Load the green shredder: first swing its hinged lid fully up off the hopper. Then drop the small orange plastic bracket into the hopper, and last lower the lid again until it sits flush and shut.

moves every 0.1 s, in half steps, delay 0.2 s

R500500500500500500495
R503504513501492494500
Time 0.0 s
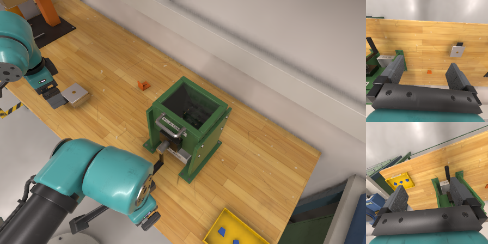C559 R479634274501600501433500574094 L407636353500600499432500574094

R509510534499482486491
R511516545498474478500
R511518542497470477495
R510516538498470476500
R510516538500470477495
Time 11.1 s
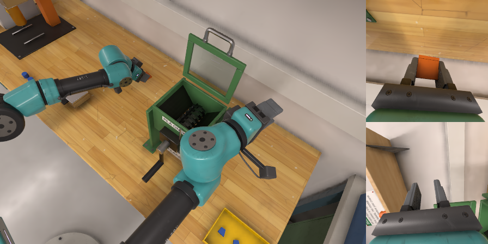C559 R554599319583504555497600498032 L465682420545581538433502575039

L520406442499504496500
L521408440
L524412437500502497500
L528414433499502496500
L530416429498504494500
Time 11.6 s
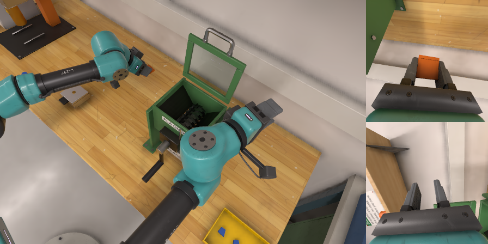C559 R554599319583504555497600498032 L471657404549579537435505576039

L535424426499504496500
L538428423499504496500
L544438418499504496500
L547448415499504493500
L557460411499504493500
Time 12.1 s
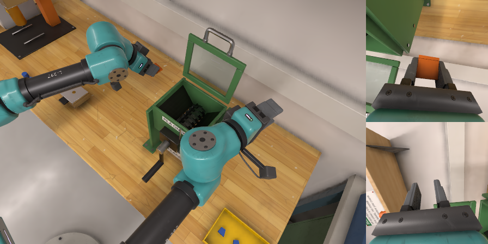C559 R554599319583504555497600498032 L480637383553577534438508578039

L561476413499504493500
L569498414499504493500
L572512417499504493500
L576538428499504496500
L570552446499502496500
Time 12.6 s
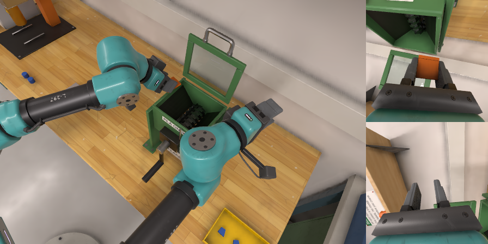C559 R554599319583504555497600498032 L498632360559574532441513580039

L562562465499502496500
L547556482499502496500
L535548495500502497500
L524538501
L514522504
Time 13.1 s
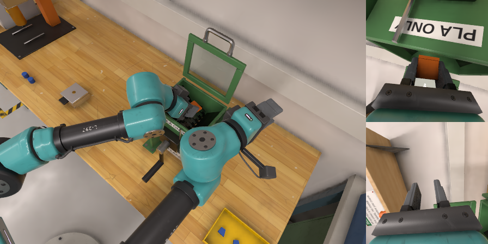C559 R554599319583504555497600498032 L513647351562572530443515581039

hold
hold
hold
L500500500500500500520
hold
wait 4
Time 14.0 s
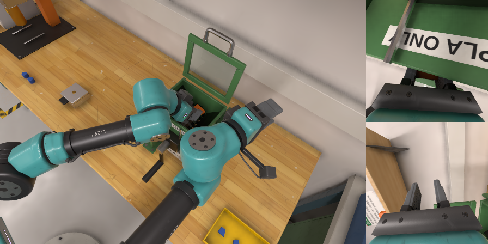C559 R554599319583504555497600498032 L515649352563572530444515581039

hold
hold
L498494501502502499500
L486468508506504495500
L474438521512508493500
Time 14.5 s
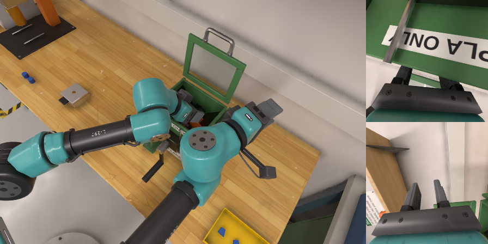C559 R554599319583504555497600498032 L515649352563572530444515581059

L470424542518512491500
L475428559524516488507
L475436564528518487500
L476444560528518487511
L477456557527518486500
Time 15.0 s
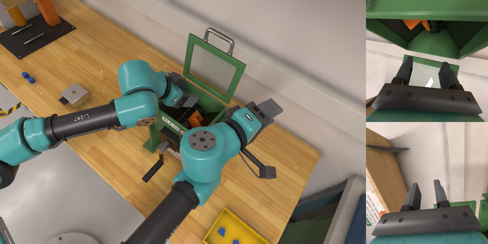C559 R554599319583504555497600498032 L508633362572561534454505588066

L481468549527518486507
R500500500 L481478541529518485500
L484488531527518486506
L488496523527518486500
L494506515527516486500
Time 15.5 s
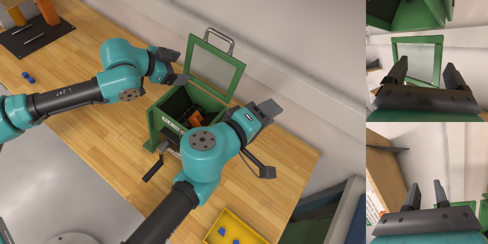C559 R554600319583504555497600498032 L503624375584542534469486594084

L505514509526516487500
L516518507524514488500
L535522508519512492500
L546516509513508494500
L547514511
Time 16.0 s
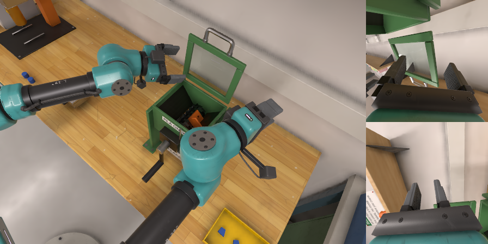C559 R554599319583504555497600498032 L504626379593524529480467592086

L539508510
L521504506
hold
hold
hold
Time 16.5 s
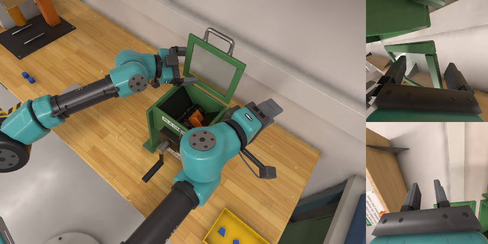C559 R554600319583504555497600498032 L513629381594521527482463591086

L503500487
R495500504500500500503 L502500478
R476494522 L497498474
R452490546502496499500 L490500478
R438486560503494497500 L476496483
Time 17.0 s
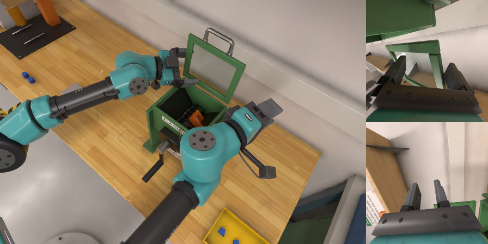C559 R553599320583504555497600498035 L513629379594521527481464591087

R433484564505494496500 L461492496
R427484566505492496500 L443484515
R426486565503490495500 L430482534500500500503
R427486562505490493500 L424482546
R425488560506492495500 L422488553
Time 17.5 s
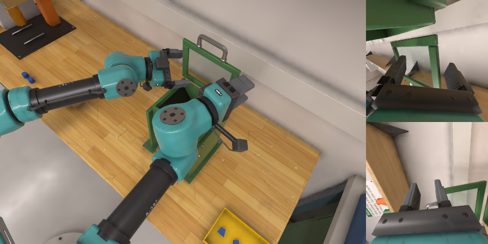C559 R536595336580499560500600501035 L503627378594521527482463591086

R429490555505492496500 L421496551
R435490550505490496500 L416504545501500502503
R453490543505490496500 L417510534
R469492538505492496500 L422516524
R483498524 L433516518
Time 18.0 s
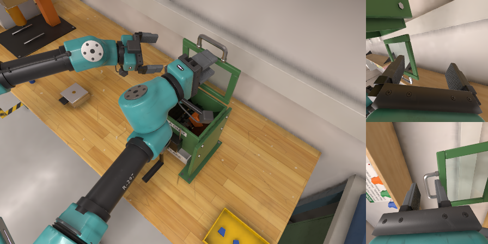C559 R517592351574493567504600506035 L481625391594520527482463591092

L446510516
L471504508
hold
hold
hold
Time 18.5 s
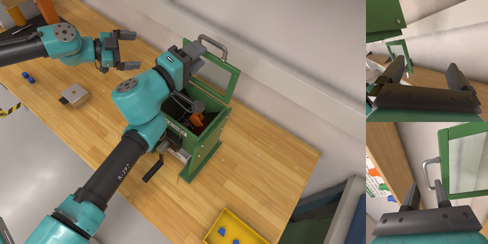C559 R514592355572491568505600507035 L467628394594521527482463591092

R504498505500500497497
R523496522 L498500501
R544494542502500499500
R546496548
R537494540503500497500
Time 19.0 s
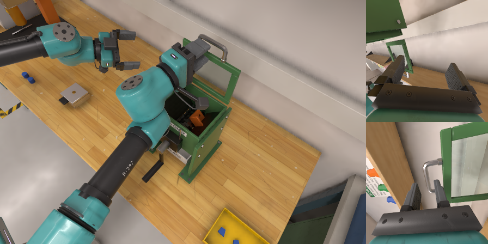C559 R519591360572490568507599508032 L467628395594521527482463591092

R528492529
R518498519
hold
hold
hold
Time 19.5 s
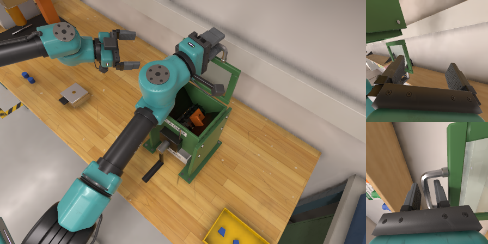C559 R525590366572488569507599509032 L467628395594521527482463591092

R501500502500500500468
L500500500
hold
R500500500
hold
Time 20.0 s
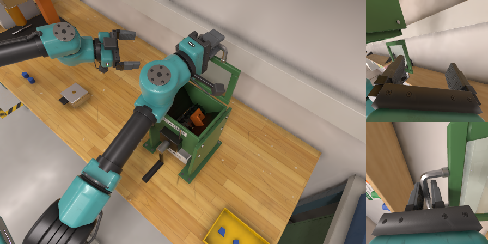C559 R526590366572488568508599509012 L467628395594521527482463591092

hold
R499500498
R492502491500500503500 L500500500
R485504481497500505500
R475510469492500509500
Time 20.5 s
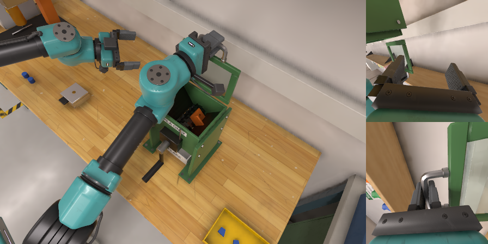C559 R525590366572488568508599509012 L467628395594521527482463591092

R465516456489498512500
R456524448487498513500
R454534442486498514500
R454542442484498515500
R455550444483498517500
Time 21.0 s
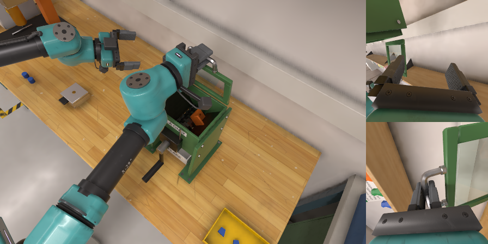C559 R516595354573501568500600499012 L467628395594521527482463591092

R459556449483498517500
R461564452483500517500
R465568456484500515500
R469572461484500515500
R471576464483500517500
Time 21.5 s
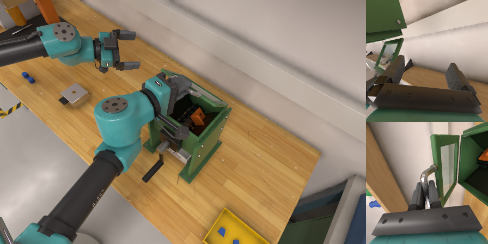C559 R504610340571520567487598484012 L467628395594521527482463591092

R475578469483500517500
R479580474484500515500
R484584480484500515500
R489580486484500515500
R494568492487500513500
